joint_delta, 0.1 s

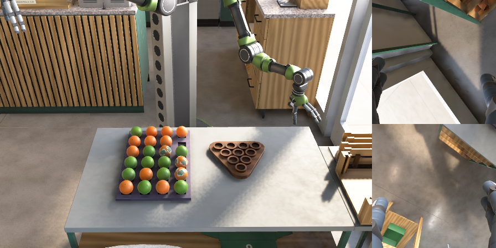R joints 83 109 9 -45 -115 -103, 95 -882 1308, 0 0 -100, 100 0 0, 126, tips 0 -75 146, 12 74 147, -12 74 147. L joints 0 25 71 0 -102 0, 687 221 704, 56 0 -83, -83 0 -56, 126, tips 0 75 145, 12 -74 147, -12 -74 147. Torso joints 510. Camera 1500 -1181 1781, -64 50 -59, 62 79 -1

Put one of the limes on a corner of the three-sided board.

R497502489514511534497t500507500i500493500m500493500 L500500501500499500500
